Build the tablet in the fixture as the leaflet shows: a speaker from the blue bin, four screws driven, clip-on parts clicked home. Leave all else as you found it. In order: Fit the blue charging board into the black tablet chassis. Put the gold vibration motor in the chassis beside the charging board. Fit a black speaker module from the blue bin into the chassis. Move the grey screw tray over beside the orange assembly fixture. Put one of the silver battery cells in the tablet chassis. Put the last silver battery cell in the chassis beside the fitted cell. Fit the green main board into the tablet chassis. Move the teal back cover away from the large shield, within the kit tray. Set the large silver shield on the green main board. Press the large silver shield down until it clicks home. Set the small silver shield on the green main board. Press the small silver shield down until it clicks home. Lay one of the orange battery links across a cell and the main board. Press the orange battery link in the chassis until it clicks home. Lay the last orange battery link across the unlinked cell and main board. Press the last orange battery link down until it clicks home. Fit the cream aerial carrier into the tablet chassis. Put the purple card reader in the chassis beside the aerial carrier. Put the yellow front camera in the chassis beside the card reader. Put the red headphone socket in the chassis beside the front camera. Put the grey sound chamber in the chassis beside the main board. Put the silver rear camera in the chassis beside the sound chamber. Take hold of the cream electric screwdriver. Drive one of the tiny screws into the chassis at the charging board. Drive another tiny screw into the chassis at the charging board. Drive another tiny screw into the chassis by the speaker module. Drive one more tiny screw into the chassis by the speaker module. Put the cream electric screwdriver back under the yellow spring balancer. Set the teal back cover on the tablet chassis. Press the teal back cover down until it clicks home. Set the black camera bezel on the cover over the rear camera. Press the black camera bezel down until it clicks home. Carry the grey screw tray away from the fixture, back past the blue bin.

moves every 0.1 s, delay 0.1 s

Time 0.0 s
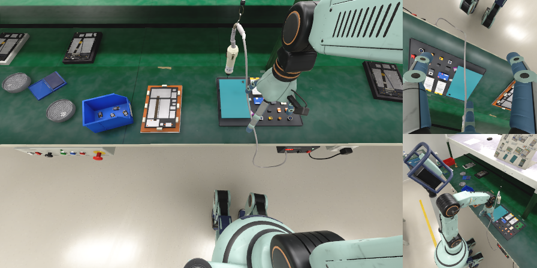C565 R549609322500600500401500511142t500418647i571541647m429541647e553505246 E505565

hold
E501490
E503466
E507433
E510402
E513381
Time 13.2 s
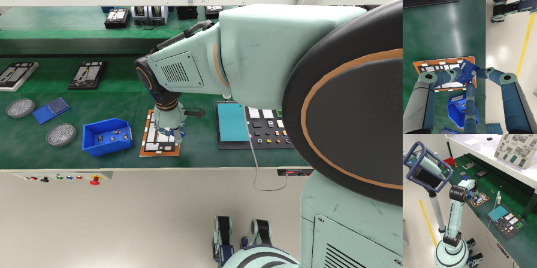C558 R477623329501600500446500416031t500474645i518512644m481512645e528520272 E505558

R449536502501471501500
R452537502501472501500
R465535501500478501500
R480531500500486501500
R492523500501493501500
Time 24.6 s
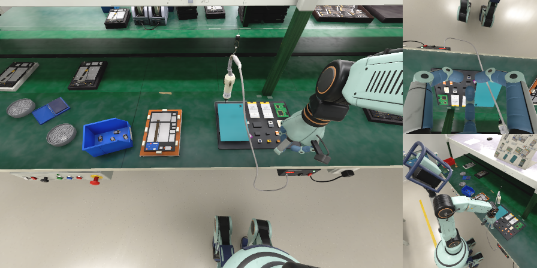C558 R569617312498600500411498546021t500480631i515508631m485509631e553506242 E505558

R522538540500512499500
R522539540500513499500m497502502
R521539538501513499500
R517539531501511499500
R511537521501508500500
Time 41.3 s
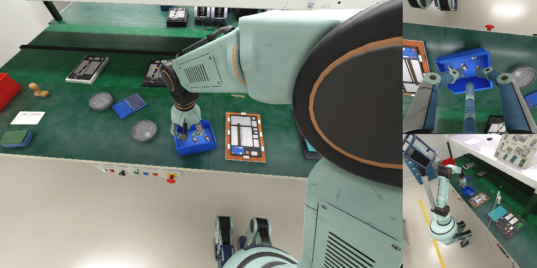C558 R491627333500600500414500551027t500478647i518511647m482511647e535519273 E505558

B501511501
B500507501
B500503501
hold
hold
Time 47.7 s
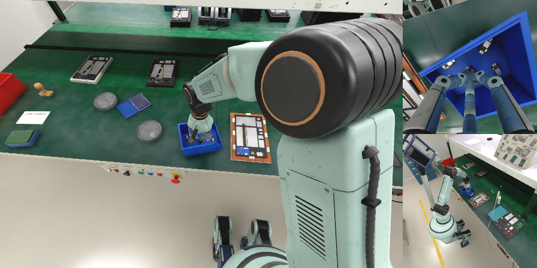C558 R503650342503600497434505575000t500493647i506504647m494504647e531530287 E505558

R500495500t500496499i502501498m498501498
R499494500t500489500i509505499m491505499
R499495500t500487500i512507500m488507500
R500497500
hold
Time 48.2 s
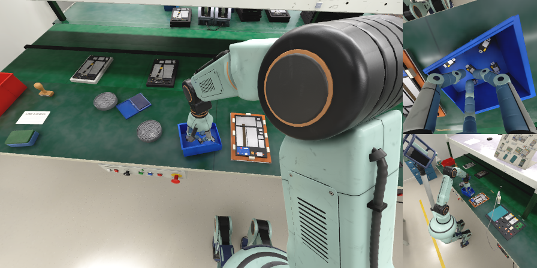C558 R502648342503600497434504575020t500481647i515508646m485509646e532529286 E505558

hold
R500500500
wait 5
R499503501500507500500t500503499i496498498m504498498
R499505502499514500500t500506498i492496497m508496497
R499507502499510500500t500502499i497498499m503498499
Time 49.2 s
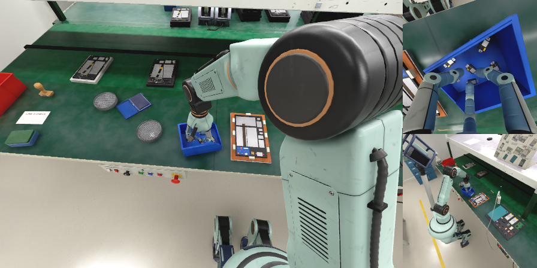C558 R502648342503600496438505578026t500479646i518510647m482510647e532529286 E505558

R500509501500504500500t500499501i502501501m498501501
R500511500
R500512500
R500511500
R500508500
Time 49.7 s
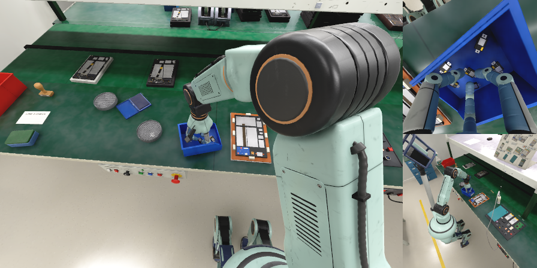C558 R502653342503600495445505584023t500480647i517510646m483510646e531532289 E505558

R500506500
R500504500
R500502500
hold
hold
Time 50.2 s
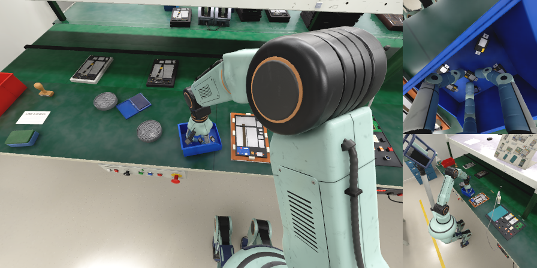C558 R502656342502600496445505584023t500480647i517510646m483510646e530533290 E505558

hold
hold
Rm500501501
R500500500
Ri500501501
Rt500505500i496498501m504498501
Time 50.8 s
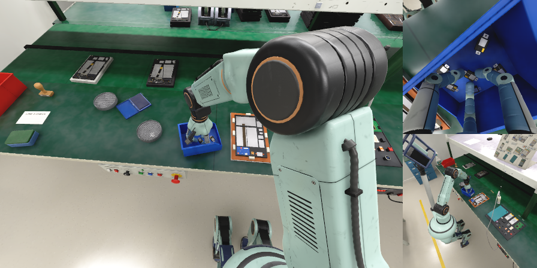C558 R502656342502600496445505584023t500480647i517510646m483510647e530533290 E505558

Ri496498500m504498500
R500500500t500505500i495497500m505497500
Rt500503499i496497498m504497498
Rt500505497i492496496m508496496
hold
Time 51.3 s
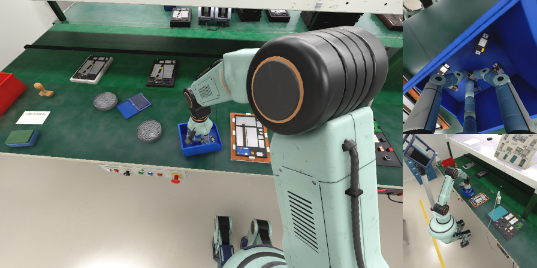C558 R502655342502600496445505584013t500487646i513507647m487507647e530533290 E505558

Rt500504498i492497497m507497497
hold
hold
hold
R500500500
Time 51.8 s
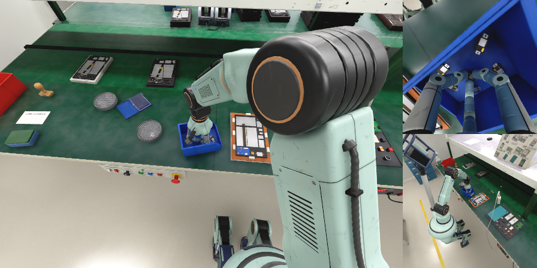C558 R502655342502600496445505584012t500487646i513506646m487506646e530533290 E505558

hold
R500500500
hold
R500499500
hold
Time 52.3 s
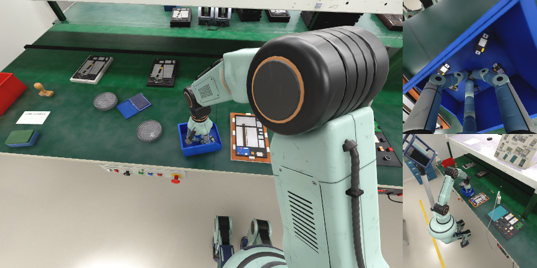C558 R502655342502600496445505584011t500487646i513506647m487506646e530533289 E505558

R500498500
R500497500
R500495500
R500494500
R500492500
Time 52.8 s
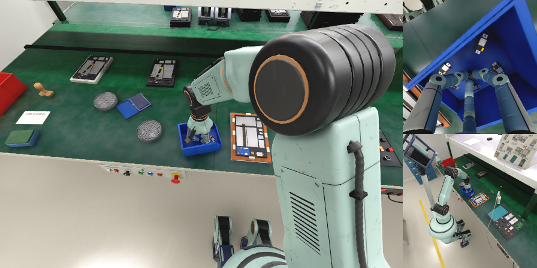C558 R502653342503600496445505584011t500488645i513506647m487505646e531532289 E505558

R500490500
R500490500
R500494500
R499498500
hold
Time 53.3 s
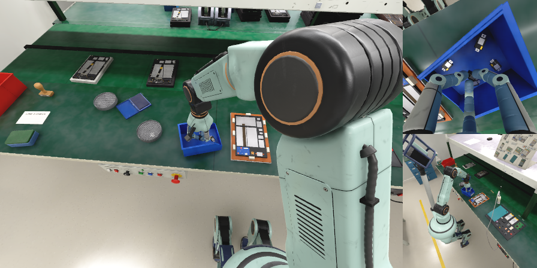C558 R502649342502600496445505584011t500488645i513506647m487505646e531530287 E505558

R500500500
hold
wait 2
R500493500
R500484500
R500477499
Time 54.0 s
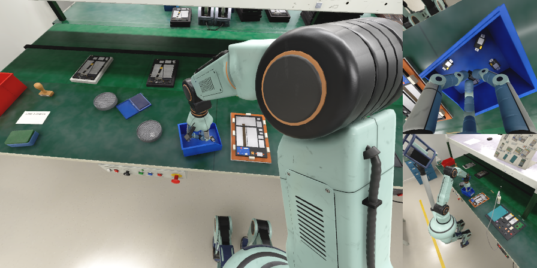C558 R502647342503600496445505584011t500488645i513506647m487505646e532530286 E505558

R501475499
R504474499500498500500
R511475498500495500500
R528483493500488500500
R545492488501481500500
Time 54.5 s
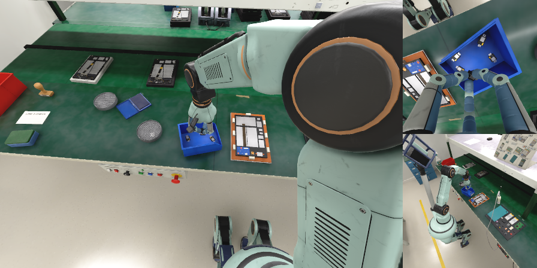C558 R506634341502600496441504580011t500488645i513506647m487506646e535524280 E505558

R554499486501477500500
R556502485501476500500
R556504485500476500500
R556504485500477500500
R555504486501477500500
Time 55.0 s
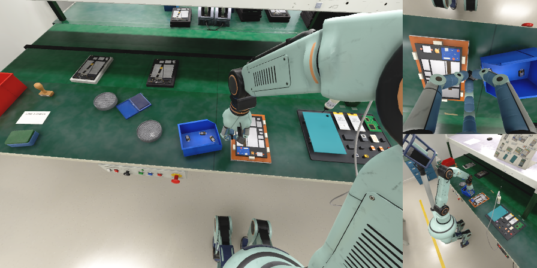C558 R534634333502600499412502548011t500488645i513506647m487505646e547516270 E505558

R555505485501476501500
R552512486500476500500
R545520489500478500500
R530525493500485500500
R514525496500494499500
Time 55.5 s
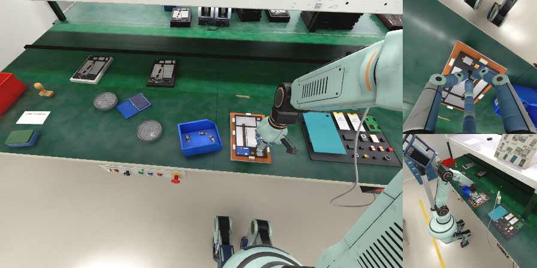C558 R561641325499600500400499508011t500488645i513506647m487505646e555514266 E505558

R504520499500498499500
R501514500
hold
R500501500
hold
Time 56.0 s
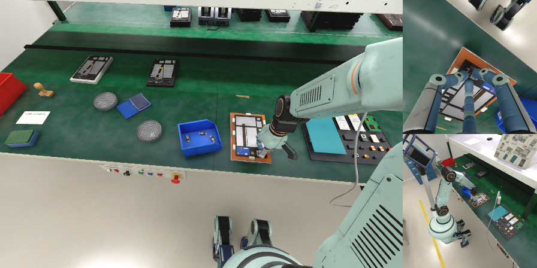C558 R563649324500600500400500505010t500489645i512506647m487505646e557517272 E505558

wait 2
R499502498500501500500
R498504496
R498505497500501500500
R499505499
hold
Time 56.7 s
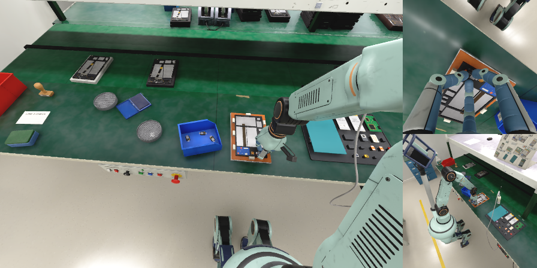C558 R563650323500600500400500506010t500489645i512506647m487505646e556517272 E505558

R500503500
R500503500
R500504500
hold
Ri493498497
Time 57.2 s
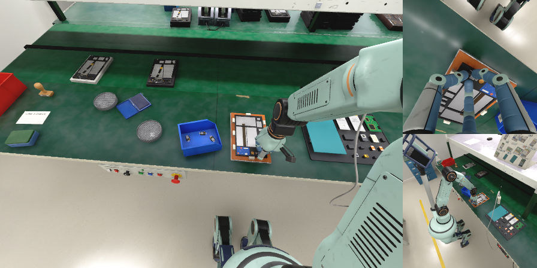C558 R562651323500600500400500506011t500488645i512505646m487505646e556518273 E505558

Rt500501500i496499498m505500498
Rt500497500i500502499m500503499
Rt500494501i503504500m497504500
Rt500493501i504504501m497505501
Rt500494502i504504502m496505502
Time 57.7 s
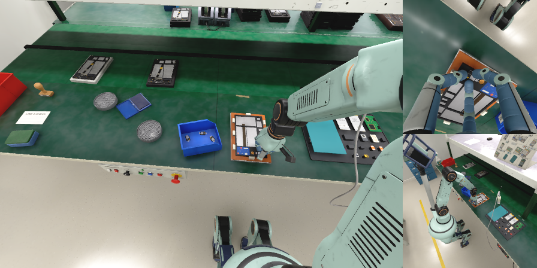C558 R562651323500600500400500506015t500484646i514507645m486506645e556518273 E505558

Rt500495501
Rt500496501i503503501m498503501
Rt500496501i503503501
hold
Rt500501500i498499499m502499499
Rt500505498i493496497m507496497
R500500500
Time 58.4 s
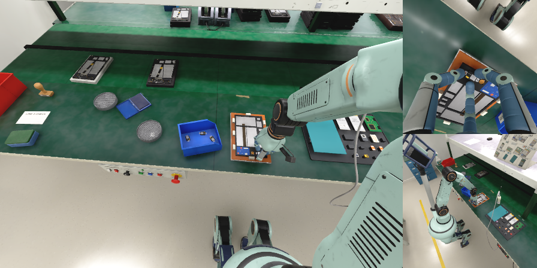C558 R562651323500600500400500506022t500481646i516509646m484510646e556518273 E505558

R500498500m505497498
R500495500
R500493500t500496502i503503502m497503502
R500491500m496504502
R500490500t500497502i503503502m495504503
